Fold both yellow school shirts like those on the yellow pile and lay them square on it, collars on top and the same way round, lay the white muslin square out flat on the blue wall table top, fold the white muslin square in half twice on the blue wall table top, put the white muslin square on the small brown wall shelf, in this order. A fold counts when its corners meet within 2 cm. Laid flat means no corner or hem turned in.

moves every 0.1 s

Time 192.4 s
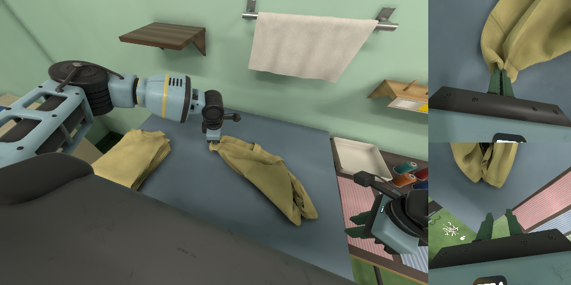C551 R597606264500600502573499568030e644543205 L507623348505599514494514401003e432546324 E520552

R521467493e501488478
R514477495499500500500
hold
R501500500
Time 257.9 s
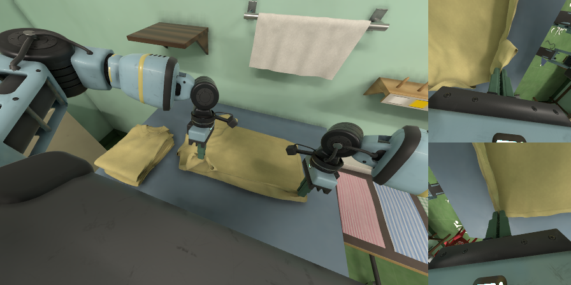C551 R577619290490595472532530590003e629547247 L495604318491596472473471408003e425532322 E520552

R504500511492500503500 L509499524494509500500e518504504
R504500510492500503500 L508499522494509499500e518507504
R503499509493500502500 L507500520494508498500e516507503
R503501508494500502500 L506504519495507499500
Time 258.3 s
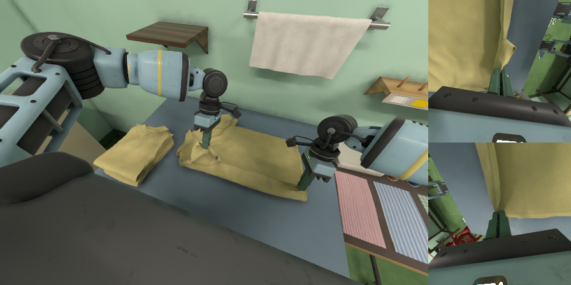C551 R579619295486591461531541586003e625549252 L498604327488593465461463416003e433534324 E520552

R503502508494500502500 L506506517496507499500
R503504507494500502500 L506509516496507498500
R502504507495500502500 L506510516496507498500
R502505507495500502500 L505512514496507498500
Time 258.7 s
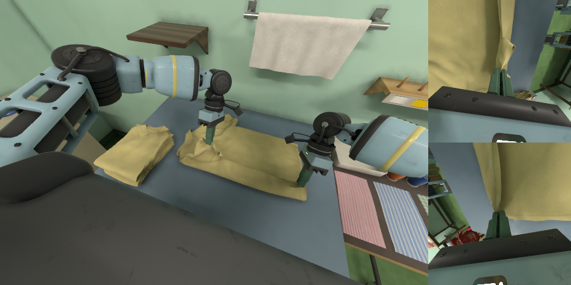C551 R580621298483587454529549582003e621551256 L501608335486591460452458423003e440539325 E520552

R502504506494500502500 L505512513496507498500
R502504506494500502500 L504512513496507499500
R502505506495500501500 L504512512496506499500
R502505505496500501500 L504512511497504498500
